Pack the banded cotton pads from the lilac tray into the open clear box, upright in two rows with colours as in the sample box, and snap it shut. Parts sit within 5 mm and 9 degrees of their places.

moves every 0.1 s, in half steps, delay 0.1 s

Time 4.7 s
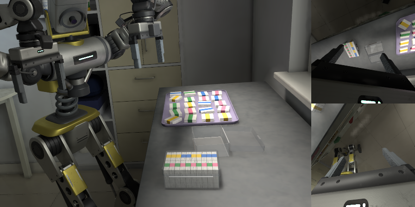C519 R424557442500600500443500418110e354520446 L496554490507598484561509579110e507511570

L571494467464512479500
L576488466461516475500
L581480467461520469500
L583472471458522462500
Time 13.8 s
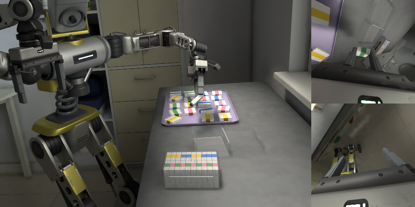C519 R424557442500600500443500418110e354520445 L536597531492575434508435425037e514552633

L505498472497524473500
L507500473498524476500
L507500473498526476500
L507502473497526473500
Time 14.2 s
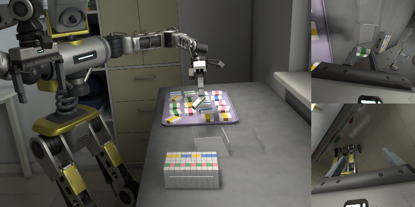C519 R424557442500600500443500418110e354520445 L538597525493575434481434427037e517552628

L508502471497526473500
L507500470497526473500e513494475
L507502473497524473500
L505502472498524476500
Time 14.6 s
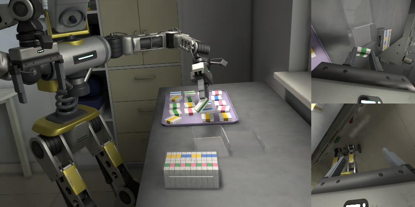C519 R424557442500600500443500418110e354520446 L539597518496575434454440435037e519552623

L505502472498526476500
L507504473497526473500
L507504473497526473500
L507504473496526475500
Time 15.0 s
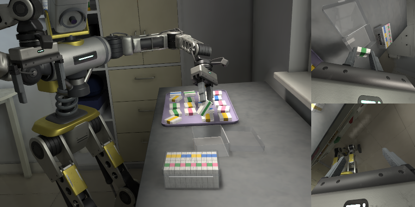C519 R424557442500600500443500418110e354520446 L541598512497574433431450448037e521553617

L505504472496526475500
L505504472497526473500
L507502470497526473500
L508504471499524474500
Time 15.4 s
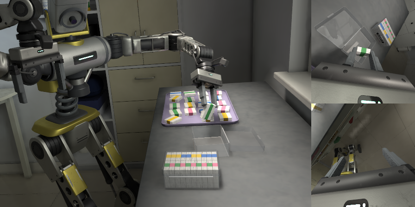C519 R424557442500600500443500418110e354520446 L542599506498573432413465465037e523554612

L507506473499524474500
L505506472496526475500
L507504473496526475500
L507504473499526474500
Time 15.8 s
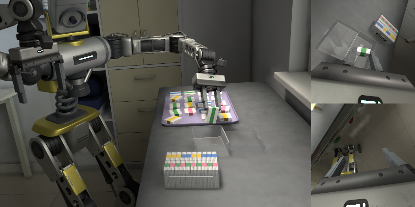C519 R424557442500600500443500418110e354520446 L543600500499572431403482483037e523556606

L506504475498524476500
L505506479497520480500
L503504485498512486500
L501500491500506493500
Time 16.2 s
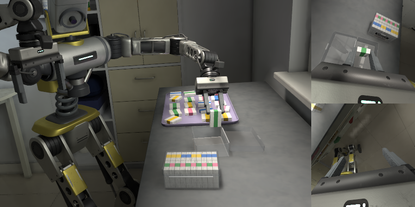C519 R424557442500600500443500418110e354520446 L545601495499571430400498500037e524558602

L501500498500502497500
hold
hold
hold
